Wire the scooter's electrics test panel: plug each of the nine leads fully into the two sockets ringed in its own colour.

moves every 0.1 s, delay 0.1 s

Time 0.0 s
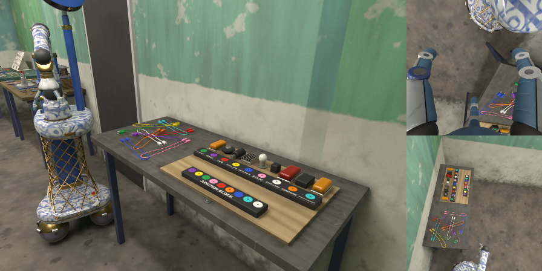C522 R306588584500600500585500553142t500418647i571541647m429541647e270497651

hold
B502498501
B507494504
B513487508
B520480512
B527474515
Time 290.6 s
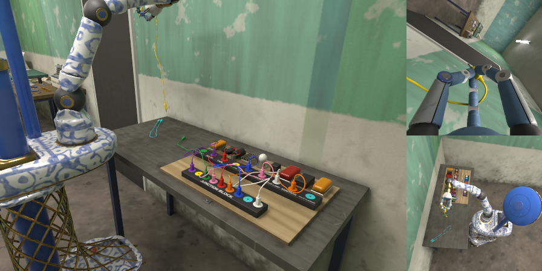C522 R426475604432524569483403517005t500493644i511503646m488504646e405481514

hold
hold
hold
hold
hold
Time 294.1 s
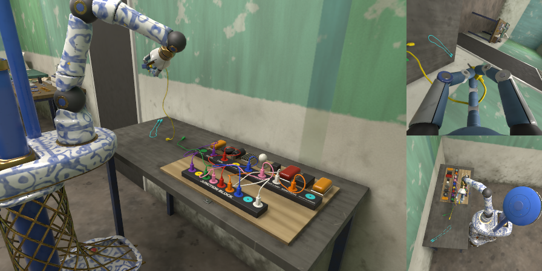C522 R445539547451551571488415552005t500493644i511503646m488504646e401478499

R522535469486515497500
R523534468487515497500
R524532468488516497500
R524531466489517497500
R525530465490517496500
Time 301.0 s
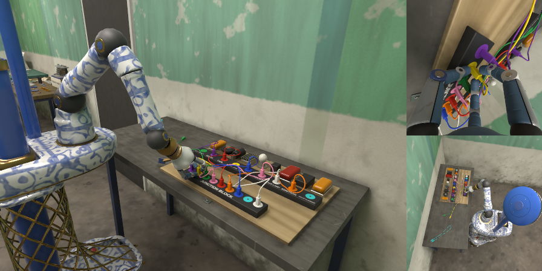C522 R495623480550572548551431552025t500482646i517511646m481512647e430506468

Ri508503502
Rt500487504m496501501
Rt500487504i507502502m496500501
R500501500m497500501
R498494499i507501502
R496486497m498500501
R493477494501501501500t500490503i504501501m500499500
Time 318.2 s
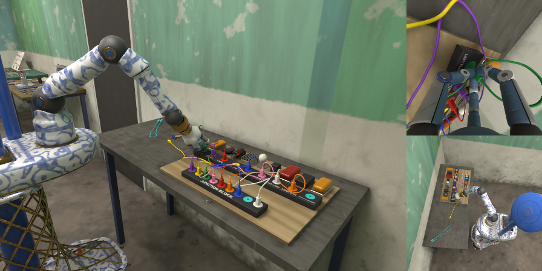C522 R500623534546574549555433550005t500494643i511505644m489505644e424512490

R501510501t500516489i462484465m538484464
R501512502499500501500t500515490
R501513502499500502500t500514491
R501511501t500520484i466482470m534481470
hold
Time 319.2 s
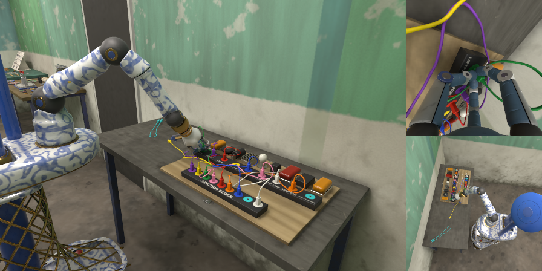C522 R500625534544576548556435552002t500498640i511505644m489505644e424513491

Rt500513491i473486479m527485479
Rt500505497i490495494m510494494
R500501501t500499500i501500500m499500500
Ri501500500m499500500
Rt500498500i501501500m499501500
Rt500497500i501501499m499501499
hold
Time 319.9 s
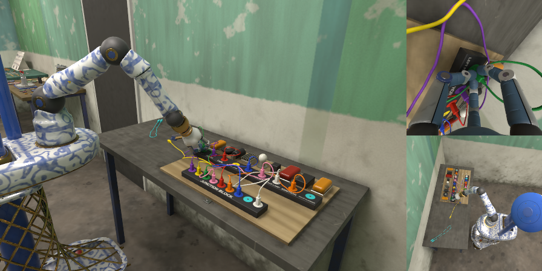C522 R500625534544576548556435552006t500497640i513506645m487506645e425513491

Rt500497501i501501500m499501500
Rt500499500m499501500
R500499500i500500501
hold
Rt500498501
R500498500t500493504i501501501m499501501
R500497500t500490505i502502501m498502502
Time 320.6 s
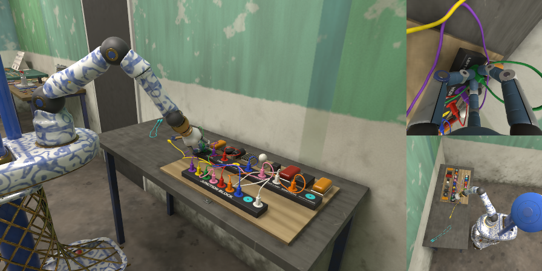C522 R500625535544576548556435552010t500493640i514507645m485507645e425513491

R500495499t500491504
R499491498t500493503i502502501
R497486497t500494502
R495478495t500497501
R494472494500501501500
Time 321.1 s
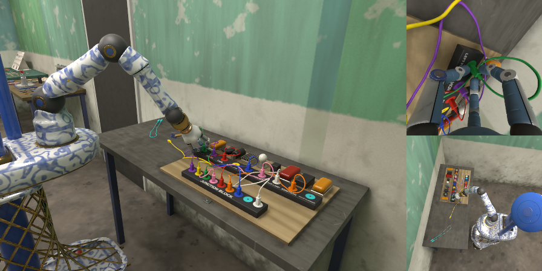C522 R499620534544576548556435552022t500481646i517509646m483509646e421508492

R493471494502503505500
R492473496505506510500
R491475498506509514500
R491477501506510515500
R490480504506510515500
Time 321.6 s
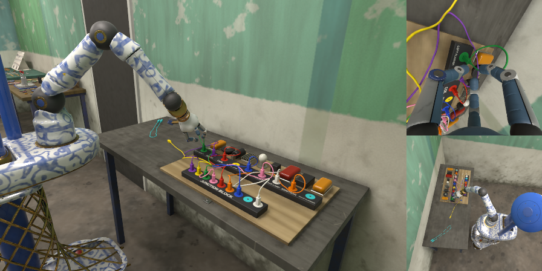C522 R495605531538579548570441541023t500480646i517509646m483509646e413498499

R489482506506511515500
R487484509506511515500
R485486511505511515500
R485490514505511516500
R485493516505511516500
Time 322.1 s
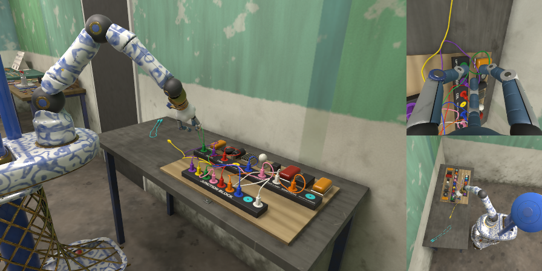C522 R488597535527582550588458522023t500480646i517509646m483509646e409494504

R485496517504511515500
R485497517504511515500
R486499518503511516500
R487501518503512516500
R486503519503512515500
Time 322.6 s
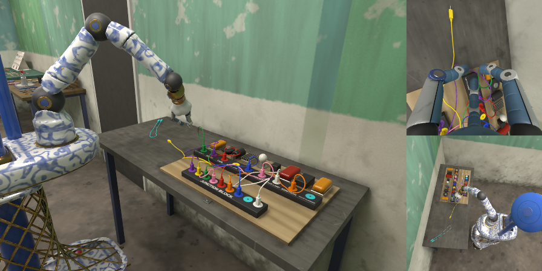C522 R479595545513584552599487497023t500480646i517509646m483509646e407494511

R486504518502511515500
R486505518502511516500
R487506518502511516500
R487506518501511515500
R488507517501511515500
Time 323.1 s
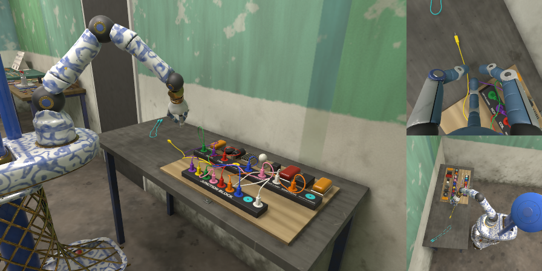C522 R472598553501584554597513478023t500480646i517509646m483509646e408495515

R488510517500512516500
R489512516500512516500
R489513515500511516500
R489514514499511515500
R491517513499511515500
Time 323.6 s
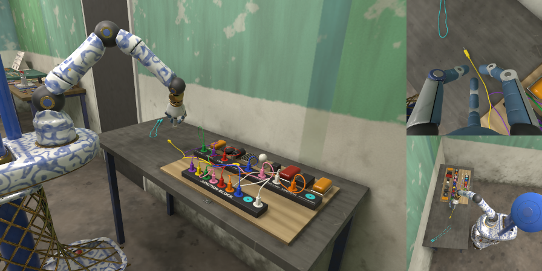C522 R466603562488583555582539459023t500480646i517509646m483509646e411500521

R492518513499511516500
R493519511498511516500
R494520509497510515500
R495522508497510515500
R497523507497510515500
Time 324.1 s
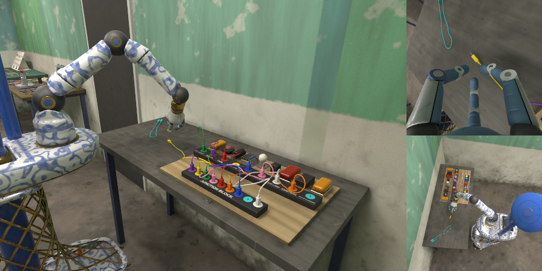C522 R461613568476580555558557442023t500480646i517509646m483509646e416509526

R497522506498508512500
R497519505499506508500
R498512503499503504500
hold
R499500500500500500500
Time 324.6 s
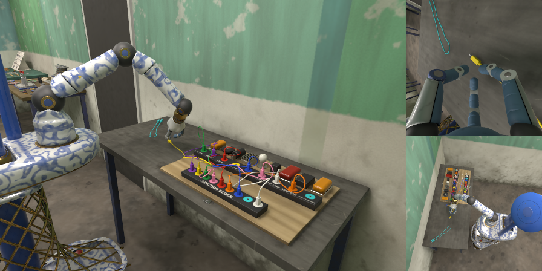C522 R459623572468577556538564434023t500480646i517509646m483509646e422519529

hold
R500500501
R498504505
R495509510
R493511513e499506510
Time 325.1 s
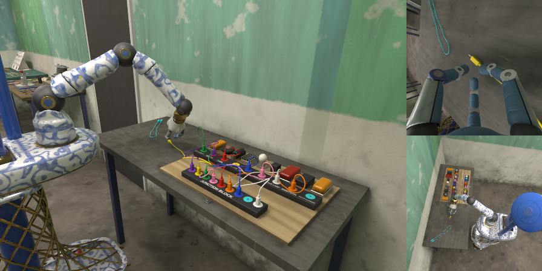C522 R459623572468577556538564434023t500480646i517509646m483509646e422519529

R493511514e498507512
R494511513e499506508
R494510512
R496509508
R498507503
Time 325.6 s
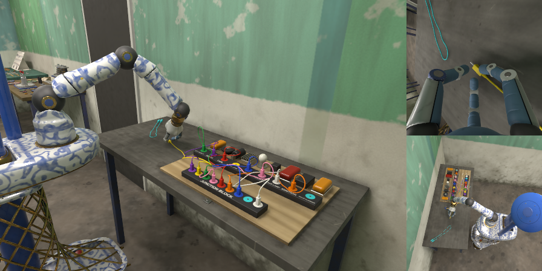C522 R455630580468577555538564434023t500480646i517509646m483509646e422523534

R499506501
R499505501
hold
R500501501
R500500500
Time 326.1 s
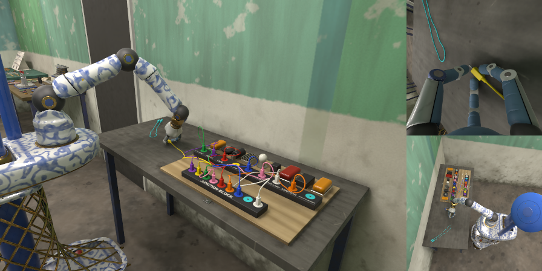C522 R455632580468577555538564434023t500480646i517509646m483509646e422524534

hold
Rt500502500i498499500m502499500
R500502500t500508500i496498500m504498500
R500505500t500507500
R500505500500499500500t500504500i496498500m504498500
R500504500t500504501i496500501m504500501
Rt500502499i496501499m504501499
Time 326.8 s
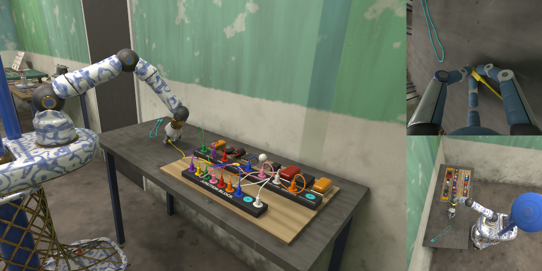C522 R455634580467577555539564434012t500487646i513505646m487504646e423525534

R499504501t500507496i491498496m509499496
Rt500511493i486495492m514496492
hold
Ri487496493
hold
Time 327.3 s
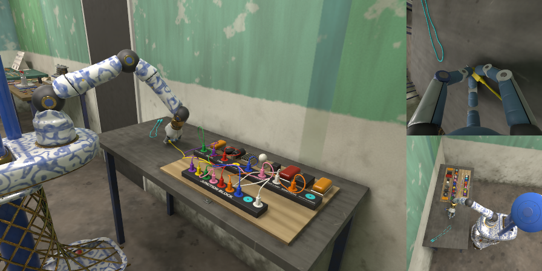C522 R455634580467576555539564434008t500489645i512503645m488503645e423525534

R500501500
R500492499
R501481498500500499500
R501468497500498495500t500507497i486496493m513496493
R502460496500495490500
R503455495500492486500
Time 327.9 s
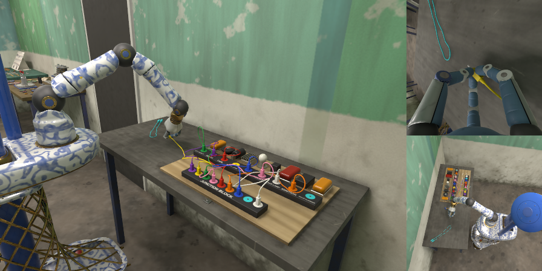C522 R456622579471579555546561436007t500491645i512504645m488504645e418515533

R504453492500491484500
R506454487500490483500m514496493
R508456482500490483500t500505497i486495492
R512461476499490483500
R516466470498490484500m514496492
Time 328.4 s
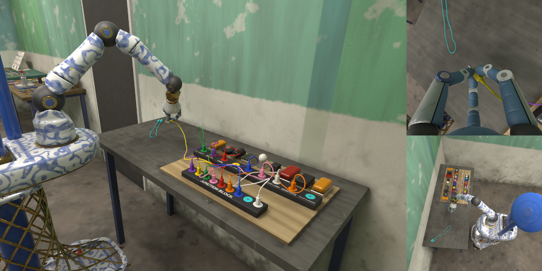C522 R460599571488585551573542446006t500492644i512504645m488504645e404496526

R519474465498490484500i485496492
R521482461498490484500
R522490458497490484500
R522496458496490484500t500504498m515496492
R523499459495490484500e502498489
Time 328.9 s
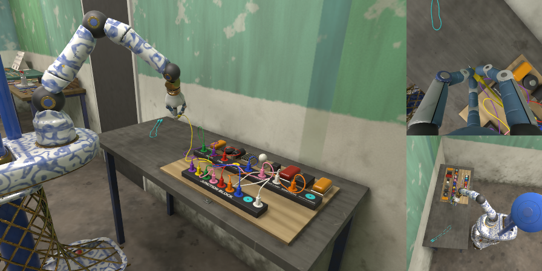C522 R470591553503588547589519459006t500492644i512504645m488504645e401491518

R526500460495490484500e504500490
R528501461495490484500
R530502462495490484500
R532502465494490484500
R534502467493490484500
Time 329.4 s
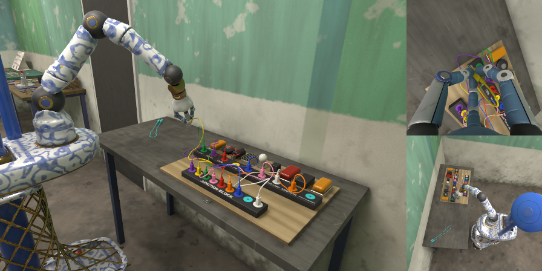C522 R486591532521588542596488476006t500492644i512504645m488504645e404491511

R536503469493490484500i484496492m516497492
R537504470493490484500t500503498
R539504473492490485500
R540504475492491485500
R541505477492491485500i484497491
